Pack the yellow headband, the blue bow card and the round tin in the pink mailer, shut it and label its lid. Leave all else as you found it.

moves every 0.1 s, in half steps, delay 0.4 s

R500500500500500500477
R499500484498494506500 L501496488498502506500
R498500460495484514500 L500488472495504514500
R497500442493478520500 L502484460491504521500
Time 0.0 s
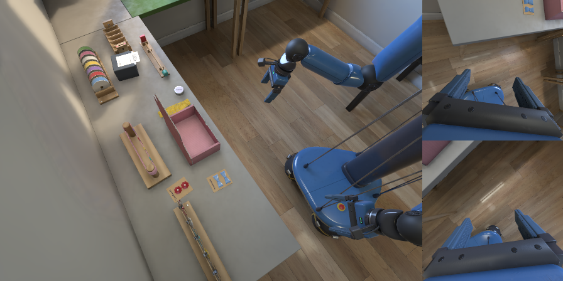C563 R557690408473596501496498600094e648660399 L598692282458586528493466594094e695661294

R496500432491476525500 L504482456489506523500
R498500428489474525500 L503480452489506523500
R498500426489476525500 L501482452489506523500
R498500420489476525500 L501482452487506523500
R497500412489476525500 L501480452487504523500
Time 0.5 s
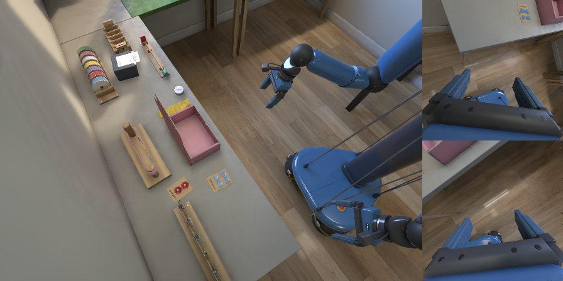C563 R556690401465594496487500599093e653660398 L598690277451583526498469595094e697661294

R499500404489476525500 L503480452487504523500
R500500398489476525500 L503482452487504521500
R500500396489476523500 L503480452487504521500
R502500394489478523500 L503480452487504523500
R503500406489480521500 L504482458487504521500
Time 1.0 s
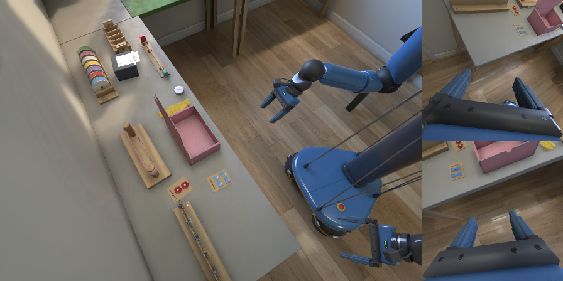C563 R555690376446580475461503592071e664661397 L599684262433572520510482598094e700661296

R502500426493484516500 L502484464489504517500
R502500454496490508500 L501490476493502510500
L501496490
R500498498498498502500
hold
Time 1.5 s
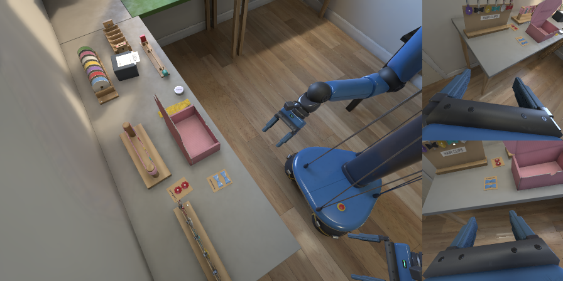C563 R556690349438565457443500582071e668661399 L600679249421560515516497599094e701661296

hold
hold
B501498500
B503493501
B506486503
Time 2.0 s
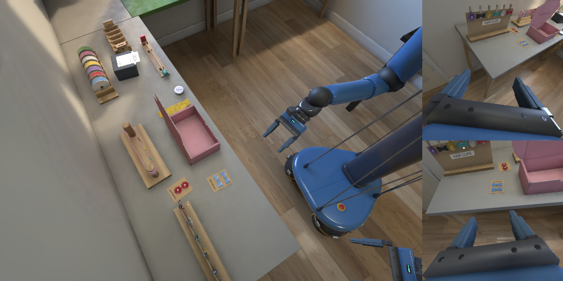C563 R556690345437563453440500580071e668661399 L600678247419557514517500599094e701661296

B508478505
B511471506
B514464507
B517459508
B518454510
B520450511
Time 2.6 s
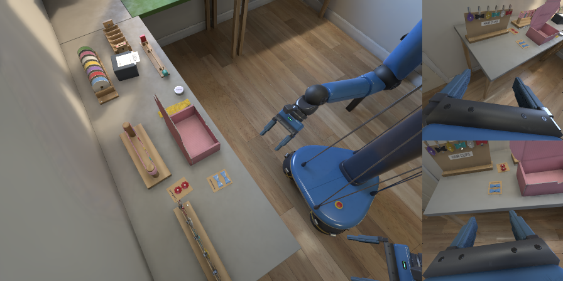C563 R553690348438563453440499580071e664661403 L597678250419557513516499599094e697661300

B522445512
B524442512
B524439513
B525437513
B526435513
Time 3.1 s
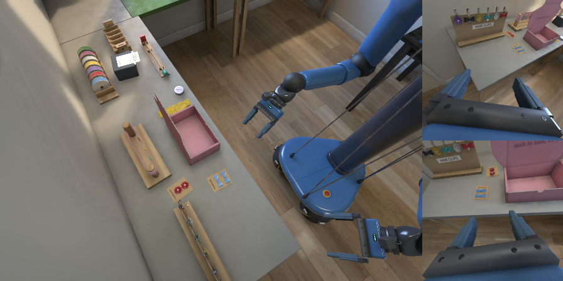C563 R535690362439563451437500578071e645661420 L583678266419557510512500599094e682661319

R500500500 B527435513
B526436514
B525437514
B525438513
B524440512
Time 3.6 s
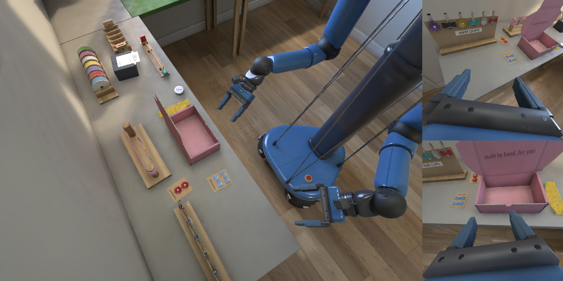C563 R510690381442563448433500574071e616661444 L562678287418557506508500600094e659661345

B522444511
B520449511
B519453510
B517458509
B514464507
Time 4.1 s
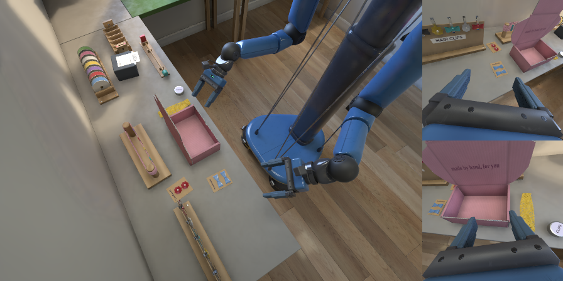C563 R483690398445563445429500571071e586661467 L540678307418557502502500600094e633661370

B511471506
B509477505
B507484504
B504491502
hold
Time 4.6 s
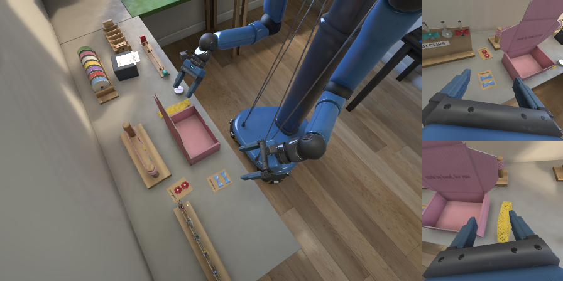C563 R464690409447563443427500568071e563661483 L525678320418558499499500600094e614661387

hold
hold
hold
hold
hold
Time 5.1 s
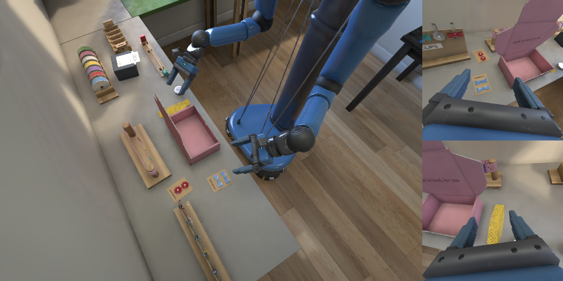C563 R456690413448563442426500567071e556661487 L518678326418558498498500600094e608661392

hold
hold
hold
R493530493500502500500
R484562486
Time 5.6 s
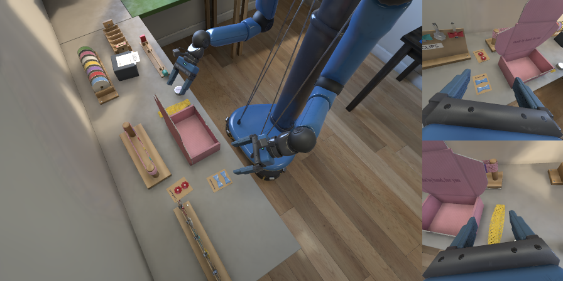C563 R457690413447563442426500567071e557661487 L519678325418557498498500600094e609661392

R478582481500504500500
R479592479500504500500
R481586479500504500500
R484572484500502500460
R489550488500502500460
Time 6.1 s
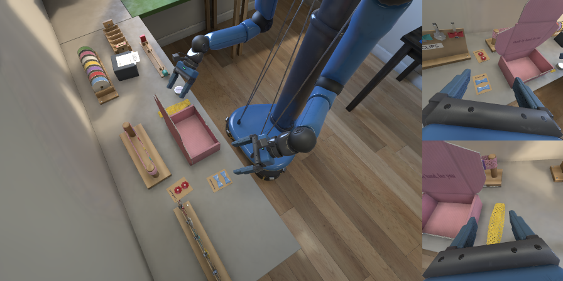C563 R455697412447563443427500568071e555661486 L519678325418557498498500600094e609661392

R493530493500500500460
R498514498
R500508500500500500460
R500508498502500498490
R500508498502500498490
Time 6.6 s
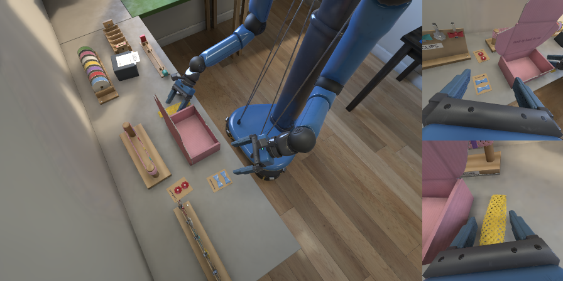C563 R450718407445563444429500570071e547661481 L518678325418558498498500600094e609661392

R496508499500500498490
R498508500500500498490
R501508496500500500490
R501508496500500500495
hold
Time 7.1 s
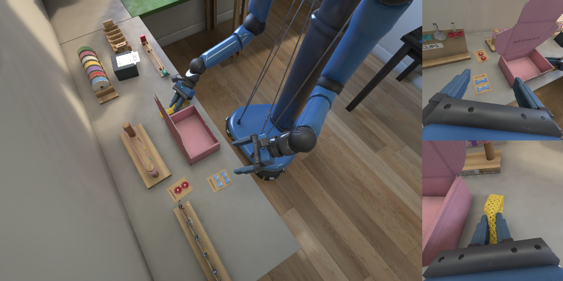C563 R450719406445563444428500570019e547661481 L519678325418557498498500600094e609661392

hold
hold
hold
hold
hold
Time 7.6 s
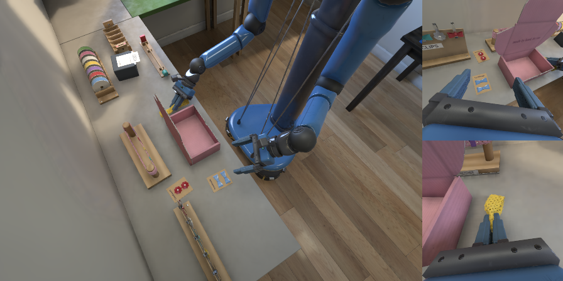C563 R450719407445562444429500570009e547661481 L519678325418557498498500600094e609661392

R496482497
R498456498502496500500
R514430498501486504500
R534420501503478508500
R545420496503472510500
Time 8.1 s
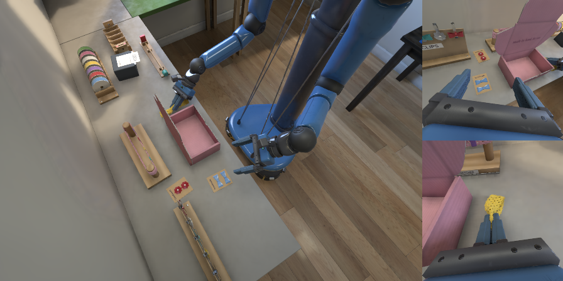C563 R450719407445562444429500570007e547661481 L519678325418557498498500600094e609661392

R548430486501466508500
R541446469503464506500
R532460456503464505500
R527468449504464503500
R525476447506464501500
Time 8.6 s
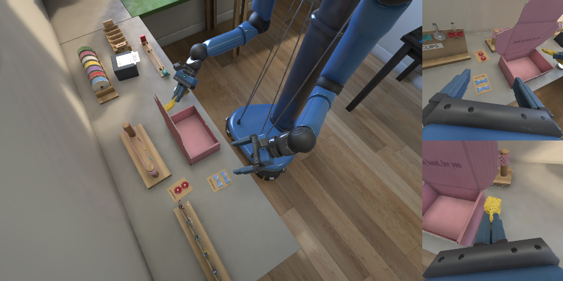C563 R457699406452561436417494556007e552661485 L519678325418557498498500600094e609661392

R523482447506462499500
R523488447506462497500
R521490448506464497500
R521492448506464497500
R521494450507464495500
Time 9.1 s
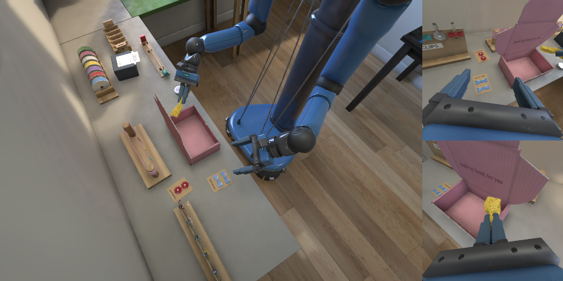C563 R466690393474563426404489525007e548661482 L518678325418558498498500600094e609661392

R521496452509466495500
R520496454509466495500
R520496456508464497500
R520500460508464497500
R519502464509466495500
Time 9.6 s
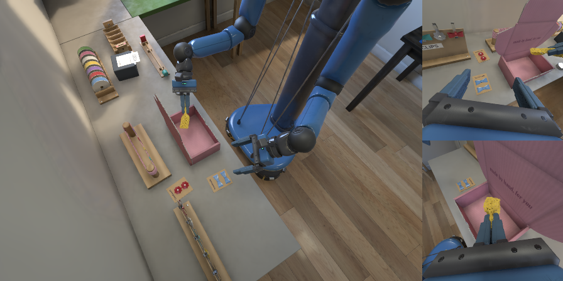C563 R471688380500567426401492493007e535658471 L519678325418557498498500600094e609661392

R516506470509468495500
R513506478506472497500
R508504487504484499500
R503500496502494500500
hold
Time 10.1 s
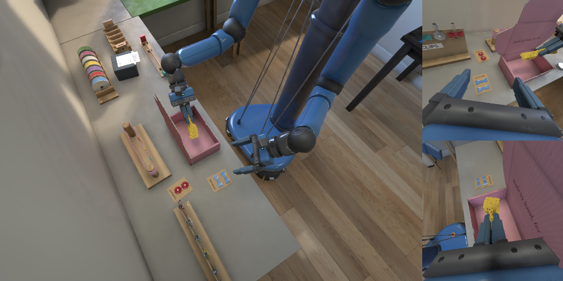C563 R477688367528573437410498457007e522651458 L519678325418557498498500600094e609661392

hold
hold
hold
R504532503
R505564505
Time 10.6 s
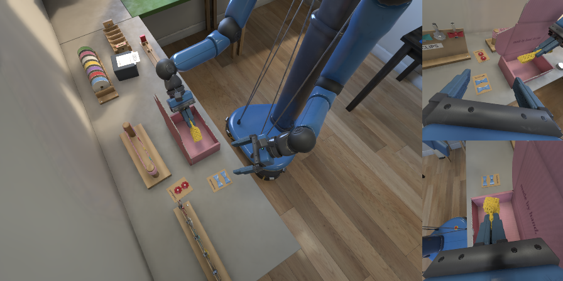C563 R478689365535574443415500448007e517647452 L519678325418557498498500600094e609661392

R506580503
R502580500
R500576500
R500568502500500500534
R500552502
R500532502
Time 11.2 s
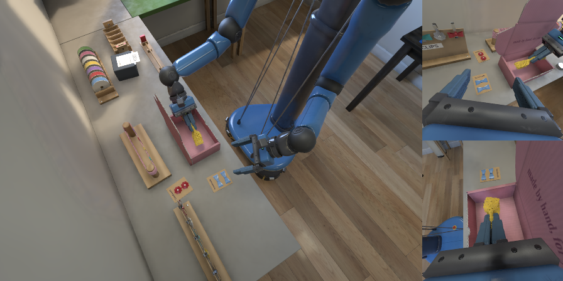C563 R479700366535574443415500448007e517647453 L519678325418557498498500600094e609661392

R500516502
hold
hold
hold
hold
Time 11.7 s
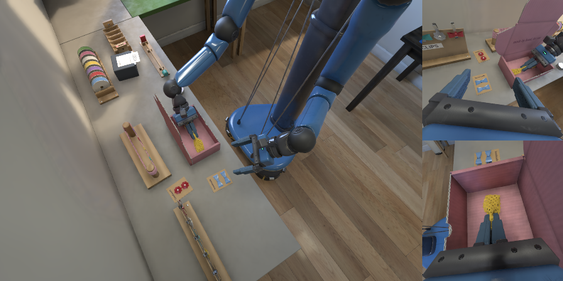C563 R479717366535574443415500448007e514644450 L518678325418558498498500600094e609661392

hold
R500470500 L498508498500496500484
R500440500 L496516497500490500500
R499426504500504500500 L494520497500488498500
R499424510498508500500 L495522495500488498500
R491438525494518499500 L495524493500486500500
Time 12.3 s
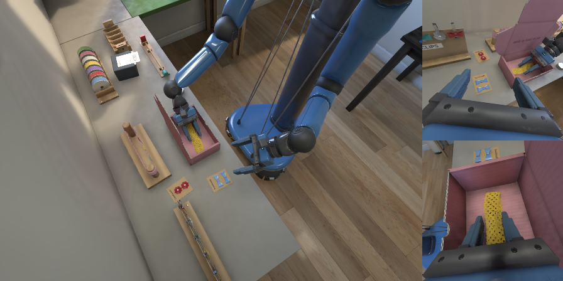C563 R479717366535574443415500448041e514644449 L519678325418557498498500600094e609661392

R484454540490528497500 L493526495500486500500
R481466552488532496500 L493524495500486498500
R478470560488534498500 L495524495500486498500
R475474563490534499500 L495526495500486500500
R477476565492534499500 L495526495498486500500
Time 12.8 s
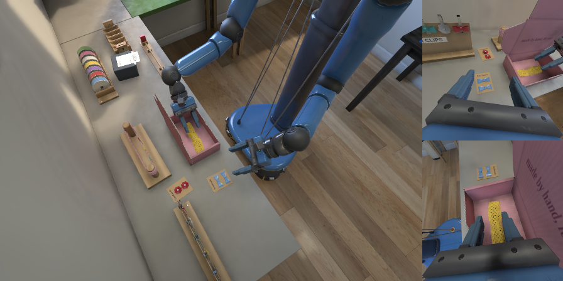C563 R478700368530573439411499455041e520650457 L517684324419558490487499599078e610661395

R477476565492534499500 L495526495498486500500
R477476565492534499500 L495524495500486500500
R475476567494534501500 L493526495500486500500
R474478569494534501500 L493528493500486502500
R476478569494534499500 L495528495500488502500
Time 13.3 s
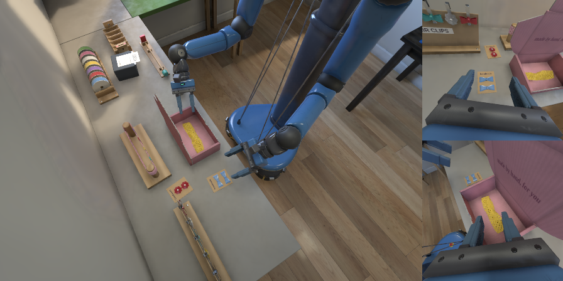C563 R472691385509567426401498485041e533658472 L515691322422559479474500596078e612661396

R476476569494534499500 L495526495500488500500
R477476567494534499500 L495524493500488500500
R477478567494534499500 L495522493498488502500
R479480562494530501500 L495518495498492502500
R483484550496524501500 L496514497500494500500
